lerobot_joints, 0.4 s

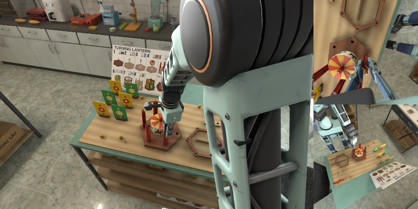R joints -47 23 -21 118 13 40 77, 396 205 148, 1 0 -100, -86 -51 -1, 17. Torso joints 401. Base. Camera -1 155 719, 68 17 -71, 25 -97 0
{"j1.pos": -47.5, "j2.pos": 23.4, "j3.pos": -21.3, "j4.pos": 118.3, "j5.pos": 12.9, "j6.pos": 39.8, "j7.pos": 77.4, "grip.pos": 13, "t1.pos": 400.6, "forward.pos": 0.0, "left.pos": 0.0, "turn_left.pos": 0.0}

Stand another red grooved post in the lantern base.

{"j1.pos": -47.0, "j2.pos": 24.5, "j3.pos": -20.8, "j4.pos": 118.2, "j5.pos": 13.5, "j6.pos": 39.2, "j7.pos": 76.9, "grip.pos": 6, "t1.pos": 400.6, "forward.pos": 0.0, "left.pos": 0.1, "turn_left.pos": 0.0}
